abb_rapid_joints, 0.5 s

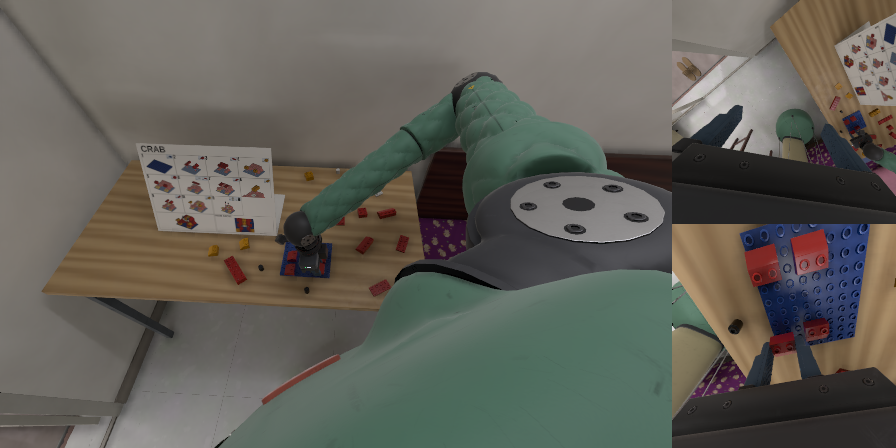R joints 65 55 -111 125 56 -74 32, 456 -252 767, -10 -11 -99, 73 -68 0, 30. L joints 109 57 -95 107 103 -98 50, 733 324 1315, 0 0 -100, 0 -100 0, 110. Torso joints 803. Head -39 54. Camera 120 -45 1551, 44 -37 -82, -63 -78 1
T_ROB_R: MoveAbsJ [64.9,55.3,-111.4,124.8,55.9,-73.8,32.0], vmax, fine, tool0;
T_ROB_R: g_MoveTo 30.3;
T_ROB_L: MoveAbsJ [108.8,57.4,-94.6,107.0,102.7,-97.6,50.0], vmax, fine, tool0;
T_ROB_L: g_MoveTo 110.0;
Set_torso [802.8];
Set_head [-39.1,54.4];

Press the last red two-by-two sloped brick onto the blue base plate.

T_ROB_R: MoveAbsJ [64.2,54.9,-111.7,123.6,55.3,-72.6,31.6], vmax, fine, tool0;
T_ROB_R: g_MoveTo 0.3;
T_ROB_L: MoveAbsJ [108.7,57.4,-94.6,107.0,102.6,-97.6,50.0], vmax, fine, tool0;
Set_head [-39.0,54.4];
